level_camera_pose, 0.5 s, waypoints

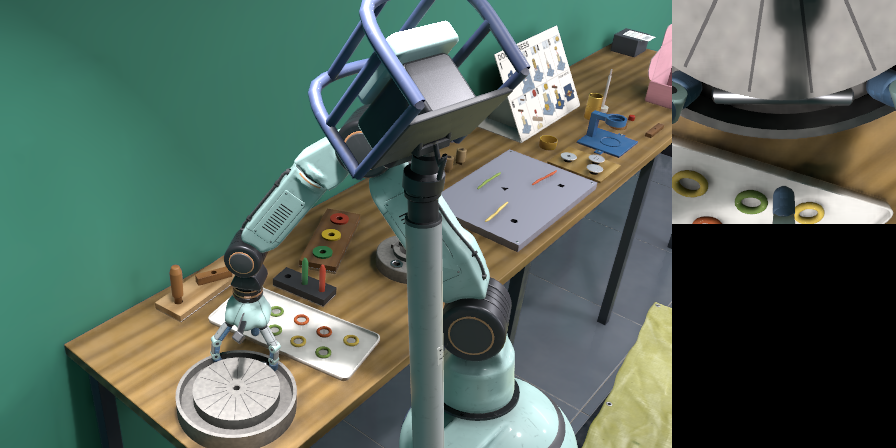R -138 1101 1202, -1 100 0, -81 -1 59, 115, tips 0 -65 147, 57 33 147, -57 33 147. Base. Camera 1140, 2 54 84, 100 -4 0
R465775550499600500419499559115t500500500i500500500m500500500 B500500500

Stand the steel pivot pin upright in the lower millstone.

R466776550499600500419499559089t500513500i490495500m511494500 B499500500
